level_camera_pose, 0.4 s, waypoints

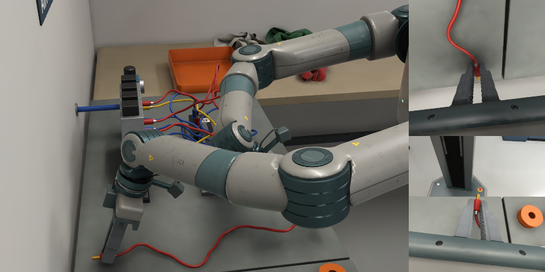R 239 680 883, 72 70 2, 1 2 -100, 13. L -199 714 794, -34 94 -6, 17 0 -99, 13. Base. Camera 1583, 0 48 88, 100 0 0
R560670471572570502501502400013 L450679449466594494517500401013 B500500500

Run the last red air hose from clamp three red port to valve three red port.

R555654488535593508486514402000 L459650470465594499516505401000
